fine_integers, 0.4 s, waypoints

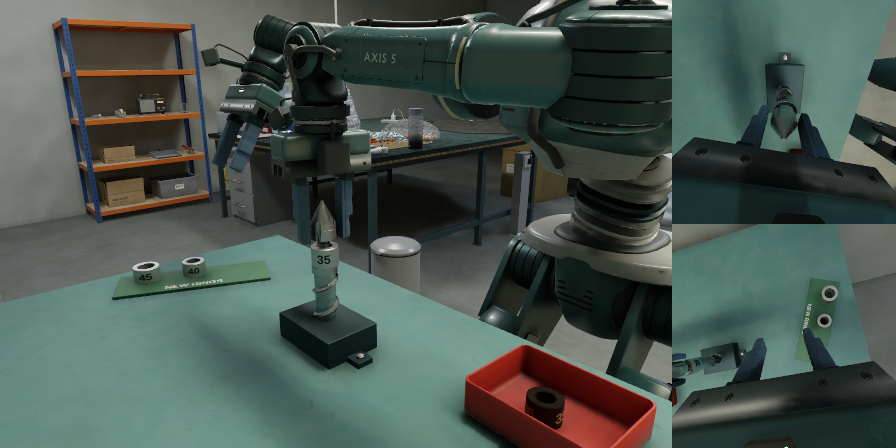R 488 -300 218, 49 5 -87, 11 -99 0, 52. L 453 -68 156, 1 0 -100, -100 9 -1, 41. Base. Camera 733 431 333, -49 -82 -28, -85 52 -3
48764,-29980,21814,-30073,-1638,-7915,5218,45286,-6815,15609,-21137,23178,-82,4136,0,0,0

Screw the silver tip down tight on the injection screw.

48715,-29918,21839,-30073,-1639,-7914,5218,45306,-6856,15568,-21069,23234,-79,136,35,-5,-4
